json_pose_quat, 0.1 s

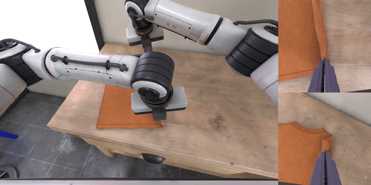R 638 -48 263, 42 -19 -89, 0 -98 21, 3. L 340 -76 210, 21 -21 -96, 0 -98 21, 4. Base. Head 0 52. Camera 145 0 592, 62 0 -79, 0 -100 0
{"right": {"position": [0.638, -0.048, 0.263], "rotation": [0.103, 0.971, 0.025, 0.214], "gripper": 0.003}, "left": {"position": [0.340, -0.076, 0.210], "rotation": [0.105, 0.989, 0.013, 0.103], "gripper": 0.004}, "base": [0.000, 0.000, 0.000], "head": [0.001, 0.906]}

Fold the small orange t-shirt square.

{"right": {"position": [0.638, -0.031, 0.249], "rotation": [0.115, 0.969, 0.027, 0.218], "gripper": 0.000}, "left": {"position": [0.340, -0.072, 0.207], "rotation": [0.118, 0.988, 0.014, 0.103], "gripper": 0.000}, "head": [0.002, 0.906]}
